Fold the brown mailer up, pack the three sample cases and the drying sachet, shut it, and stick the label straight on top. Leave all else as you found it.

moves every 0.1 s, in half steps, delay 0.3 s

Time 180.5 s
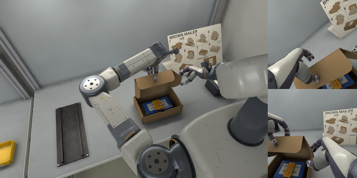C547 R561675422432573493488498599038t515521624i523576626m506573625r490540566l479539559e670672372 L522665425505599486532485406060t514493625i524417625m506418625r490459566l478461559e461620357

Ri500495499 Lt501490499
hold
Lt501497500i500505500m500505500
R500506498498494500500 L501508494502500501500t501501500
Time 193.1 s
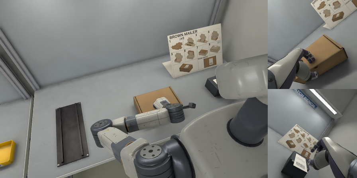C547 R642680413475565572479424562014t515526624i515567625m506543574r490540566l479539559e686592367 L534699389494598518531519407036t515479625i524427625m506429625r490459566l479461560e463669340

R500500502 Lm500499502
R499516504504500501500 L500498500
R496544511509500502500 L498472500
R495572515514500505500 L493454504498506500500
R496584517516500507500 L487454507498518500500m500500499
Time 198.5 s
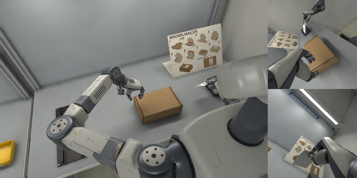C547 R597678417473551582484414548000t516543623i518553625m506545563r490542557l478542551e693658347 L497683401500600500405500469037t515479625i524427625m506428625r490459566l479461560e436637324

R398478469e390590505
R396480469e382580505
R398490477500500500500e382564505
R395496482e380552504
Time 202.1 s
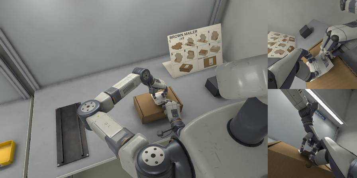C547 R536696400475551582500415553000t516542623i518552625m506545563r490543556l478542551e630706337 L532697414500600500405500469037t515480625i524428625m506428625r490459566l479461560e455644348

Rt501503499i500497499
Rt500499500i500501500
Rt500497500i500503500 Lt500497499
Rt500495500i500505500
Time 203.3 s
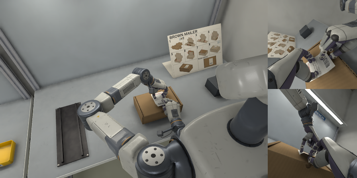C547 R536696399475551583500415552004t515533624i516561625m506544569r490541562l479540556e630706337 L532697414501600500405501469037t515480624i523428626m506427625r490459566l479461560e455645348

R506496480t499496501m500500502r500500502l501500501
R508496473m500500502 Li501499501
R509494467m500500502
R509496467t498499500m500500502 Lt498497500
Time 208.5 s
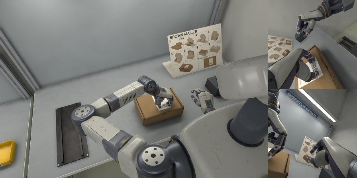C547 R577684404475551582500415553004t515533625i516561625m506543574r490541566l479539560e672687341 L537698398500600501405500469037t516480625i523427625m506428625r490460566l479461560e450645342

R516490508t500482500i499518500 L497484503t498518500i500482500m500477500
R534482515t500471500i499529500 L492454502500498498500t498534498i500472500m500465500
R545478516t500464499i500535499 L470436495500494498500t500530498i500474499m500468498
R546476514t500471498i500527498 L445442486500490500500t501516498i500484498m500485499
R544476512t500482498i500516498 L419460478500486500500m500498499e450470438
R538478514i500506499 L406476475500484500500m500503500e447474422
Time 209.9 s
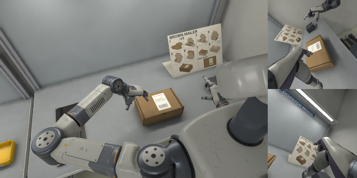C547 R591677409475551582500415553071t515488623i515605624m506544574r490541566l479539560e686671345 L497680388501600501415501447096t515513623i524394624m506394625r490460566l479461560e431634311

L458494489500492500500e497488470
Le501500494
hold
hold
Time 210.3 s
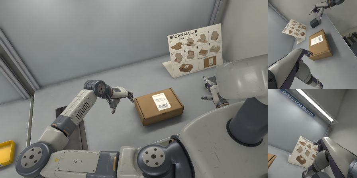C547 R591677409475551582500415553071t515488623i515605624m506544574r490541566l479539560e686671345 L479677383501600501421501438096t515513623i524394624m506394625r490460566l479461560e428630296

hold
hold
R500498498
R501498498
hold
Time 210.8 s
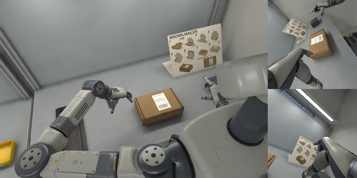C547 R591677409475551582500415553071t515488623i515605624m506544574r490541566l479539560e686671344 L479677383501600500422501438096t515513623i524394624m506394625r490460566l479461560e428630295

hold
hold
hold
hold
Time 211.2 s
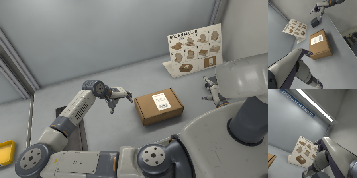C547 R591677409475551582500415553071t515488623i515605624m506544574r490541566l479539560e686671344 L479677383501600501422501438096t515513623i524394624m506394625r490460566l479461560e428630295

hold
hold
hold
hold
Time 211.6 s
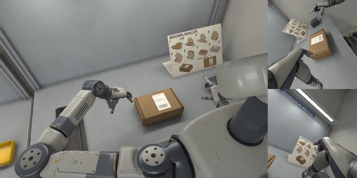C547 R591677409475551582500415553071t515488623i515605624m506544574r490541566l479539560e686671344 L479677383501600501422501438096t515513623i524394624m506394625r490460566l479461560e428630295

hold
hold
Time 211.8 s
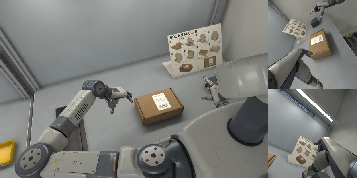C547 R591677409475551582500415553071t515488623i515605624m506544574r490541566l479539560e686671344 L479677383501600501422501438096t515513623i524394624m506394625r490460566l479461560e428630295

hold
hold
hold
hold
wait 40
done
